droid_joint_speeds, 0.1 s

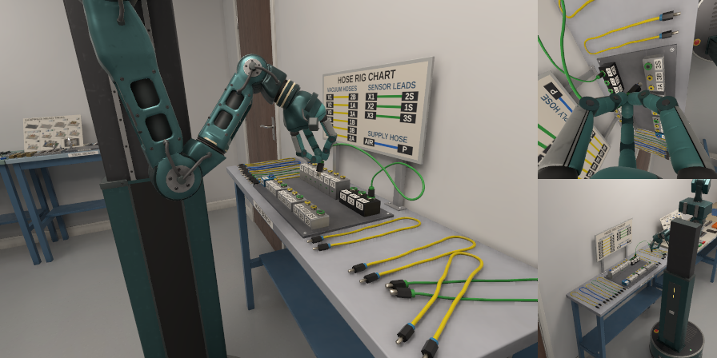R joints -102 3 138 -31 -90 -131, 52 388 1079, -11 43 -90, -70 -67 -24, 2, tips 0 -9 152, 8 5 150, -8 5 152. Torso joints 790. Base. Camera 630 72 1230, -91 29 -30, 32 95 -6

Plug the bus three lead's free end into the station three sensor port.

[0.04, -0.71, -0.29, -0.09, 1.36, 0.79, 1.00, 0.000, 0.000, 0.000, 0.000, 0.000, 0.000, 0.000, 0.000, 0.000, 0.000, 0.000, 0.000, 0.00]
